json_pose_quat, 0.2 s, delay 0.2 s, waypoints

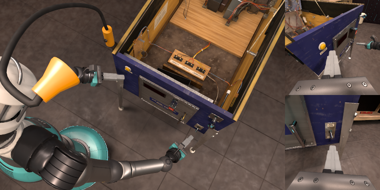R 400 -502 509, 84 -26 -47, -30 -96 0, 0. L 418 -86 769, 57 -68 -45, -77 -64 0, 0. Camera 116 -370 1695, 29 16 -94, 51 -86 1
{"right": {"position": [0.400, -0.502, 0.509], "rotation": [0.076, 0.848, -0.128, 0.508], "gripper": 0.000}, "left": {"position": [0.418, -0.086, 0.769], "rotation": [0.221, 0.772, -0.360, 0.475], "gripper": 0.000}}

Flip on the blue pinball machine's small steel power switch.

{"right": {"position": [0.402, -0.504, 0.504], "rotation": [0.080, 0.847, -0.135, 0.507]}, "left": {"rotation": [0.226, 0.772, -0.356, 0.475]}}
